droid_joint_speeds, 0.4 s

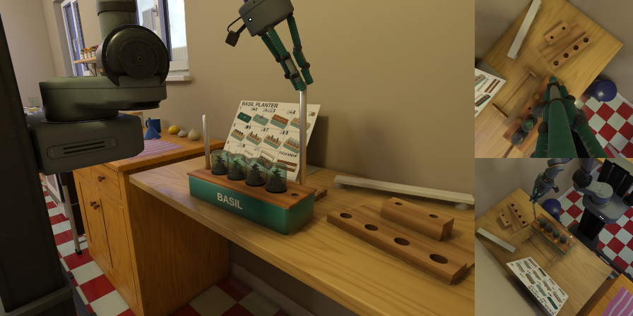R joints 71 -58 -9 127 -30 41 -4, 439 -281 356, 41 -29 -87, -17 -96 24, 17. Torso joints 883. Base. Camera -111 -639 370, 66 69 -28, 72 -70 -2

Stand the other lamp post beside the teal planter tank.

[0.01, 0.00, 0.00, 0.05, 0.02, -0.03, 0.01, 0.90, 0.000, 0.000, 0.000, 0.000]
